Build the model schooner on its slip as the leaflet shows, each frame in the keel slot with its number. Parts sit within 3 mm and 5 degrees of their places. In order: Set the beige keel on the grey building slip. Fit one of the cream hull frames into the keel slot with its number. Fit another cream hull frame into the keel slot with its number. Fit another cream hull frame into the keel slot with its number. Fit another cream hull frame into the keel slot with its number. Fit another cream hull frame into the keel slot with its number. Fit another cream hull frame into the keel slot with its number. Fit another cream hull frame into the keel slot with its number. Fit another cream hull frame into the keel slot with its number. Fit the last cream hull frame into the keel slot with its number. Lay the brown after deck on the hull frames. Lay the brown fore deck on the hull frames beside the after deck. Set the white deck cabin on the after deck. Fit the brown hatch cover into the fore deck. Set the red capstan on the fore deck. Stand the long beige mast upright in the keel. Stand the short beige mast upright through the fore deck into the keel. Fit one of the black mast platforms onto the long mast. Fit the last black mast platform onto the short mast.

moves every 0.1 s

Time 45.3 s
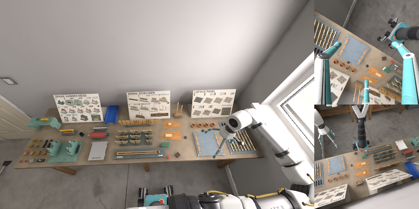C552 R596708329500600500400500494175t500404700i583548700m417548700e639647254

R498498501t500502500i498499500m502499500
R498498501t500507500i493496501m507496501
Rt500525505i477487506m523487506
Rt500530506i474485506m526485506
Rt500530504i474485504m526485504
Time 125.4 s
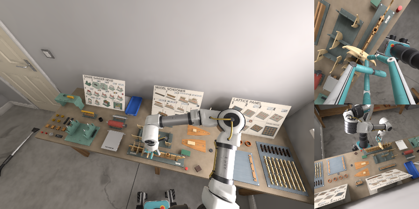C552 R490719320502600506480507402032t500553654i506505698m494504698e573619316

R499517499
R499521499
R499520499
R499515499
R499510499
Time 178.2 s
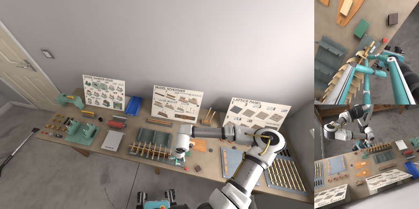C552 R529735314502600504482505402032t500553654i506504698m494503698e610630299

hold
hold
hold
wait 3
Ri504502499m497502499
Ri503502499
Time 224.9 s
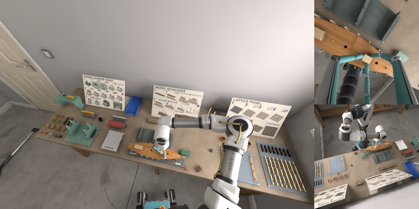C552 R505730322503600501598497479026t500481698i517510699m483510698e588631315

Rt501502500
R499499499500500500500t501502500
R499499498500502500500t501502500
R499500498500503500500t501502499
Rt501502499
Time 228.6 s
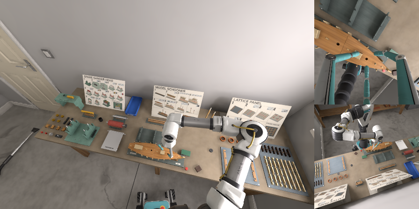C552 R517725324501600501598499478054t500466699i529517699m471517699e601632307

R563505508e552513458
R563508508500502500500
R560512508
R550522506
R538532504500501499500
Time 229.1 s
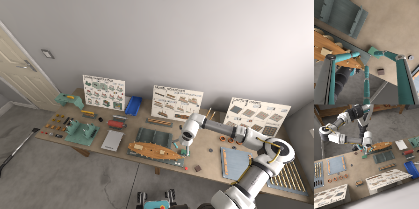C552 R542729328500600500597501476054t500466699i529517699m471517699e620639290

R523540503500502499500
R511541502
R503530500
hold
hold
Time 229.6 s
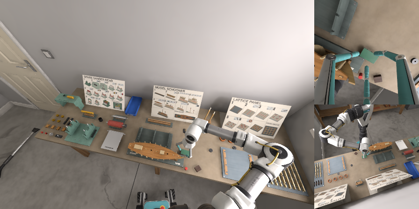C552 R548744329500600500597500474054t500466699i529517699m471517699e623646289

hold
R499499499
hold
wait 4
R500511500500502500500e501502500
R500522500501504500500e498506503
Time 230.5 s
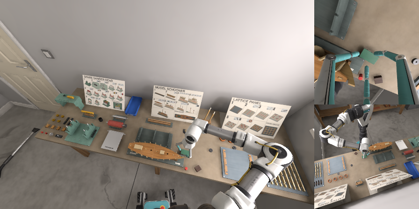C552 R548745330500600500596500474054t500466699i529517699m471517699e623646289

R500527500500504500500
R499523500
R499513500
R499506499
hold
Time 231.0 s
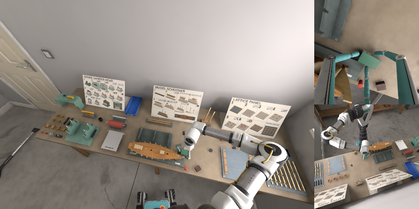C552 R548754330500600500595500470054t500466699i529517699m471517699e622649291

hold
hold
Rt500505500i495497500m505497500
Rt500511500i491495500m510494500
Rt500503499i496498499m504497499
Rt500507498i491495497m509495497
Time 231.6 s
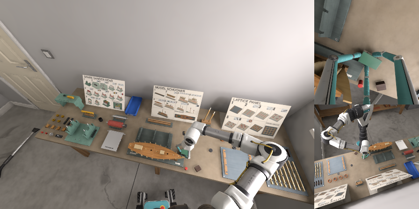C552 R548754330500600500595500470041t500473699i524514699m476513700e622649291

Rt500510497i486492496m514493496
hold
Rt500506499i486494497m514494497
Ri485497497m515494496
Rt500503499
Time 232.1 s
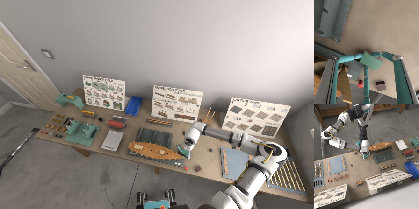C552 R548754330500600500595500470034t500479698i523510699m478511699e622649291

Ri485498496
hold
Ri484498496m514495496
R499497499m514496496
R499488499i484499496
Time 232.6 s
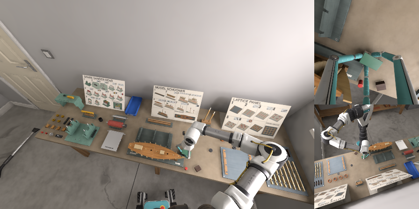C552 R548753330500600500595500470034t500479697i522511699m477512699e622649291

R499475499
R499458499t500502500m515496496
R497445499m516497496e505482488
R489439499e500478494
R477441499m516498496e491476505
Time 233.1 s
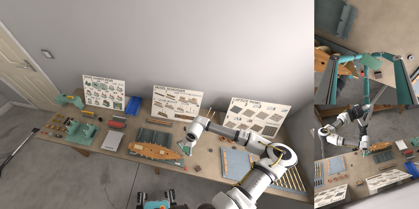C552 R547734330500600501595500470035t500479698i521512699m477512699e623643288

R460455500500499499500e477477522
R446471501500498499500t500501500i485498496e464477535
R436485502e453480543
R432492502499498499500
R432495501m516498496
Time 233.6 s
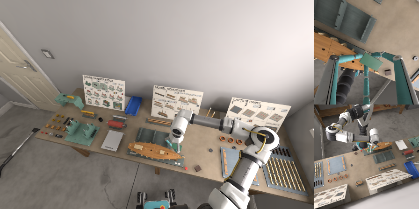C552 R524724331502600500596498472035t500479698i522512699m477512699e607633302

R432495501500498500500
R432495501500498500500e442493534
R432496501t499500500e440492530
R431495502500498500500
R431495502m517499496
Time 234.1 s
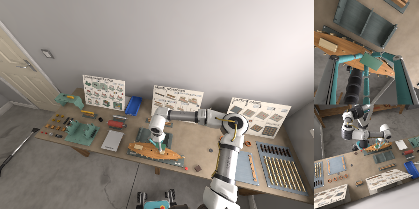C552 R496722332503600500597497475035t500479698i522512699m477512699e581629317

R432495501501498500500
R432496501t500505498i488493496m513493496
R432496501500498499500
R433497502t500504499e436504509
R442505501500498500500i487496497m513495497e444507506
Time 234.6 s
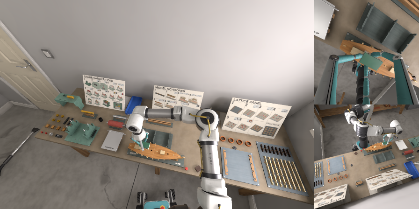C552 R471721333504600499597496477034t500479697i522510698m477511699e554629324

R454513500501498500500
R473513499m514496497
R487507499
Ri487497497
hold
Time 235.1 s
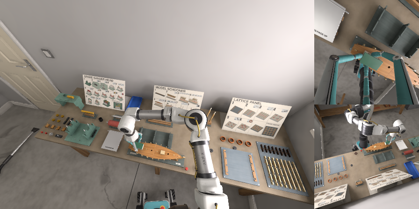C552 R459725333504600500598496479034t500479698i522511699m477511699e543631325

R499499499
Rm514496496
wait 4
R499501499500499500500
R499502498
R499504498
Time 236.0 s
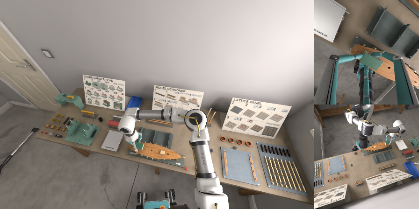C552 R459725333504600500598496480034t500479698i522511699m477512699e543632325

R499505498i486497496m514496496
R499506499
R499506499
Rm515496496
hold
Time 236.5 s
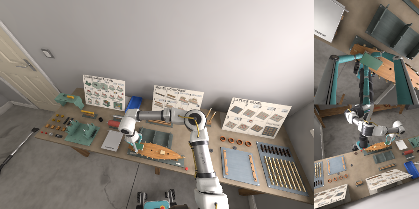C552 R459728333504600500598496480034t500480698i522511699m477512699e542633325

Rt500503499
hold
hold
R499502499
R499504499
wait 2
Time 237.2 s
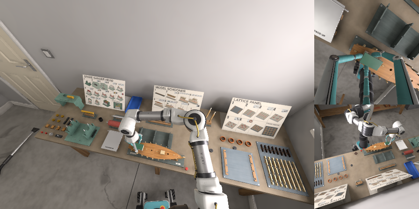C552 R459729333504600500598496480034t500479697i522511699m477512699e542634325

hold
Rt500502499i489498497m512497497
R499498499t500501500i496499499m504499499
Rt500499500i501500500m499500500
Rt500499500i501501500m499501500
Rt500498500i501501500m499501500
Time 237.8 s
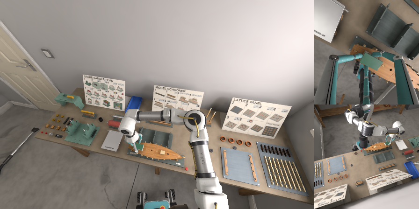C552 R459729333504600500598496480037t500478697i524512699m476512699e542634325

Rt500497500i502501500m498501500
Rt500493501i504503500m496503500
Rt500490501i506505500m494504500
Rt500491501m496504500
Rt500494501
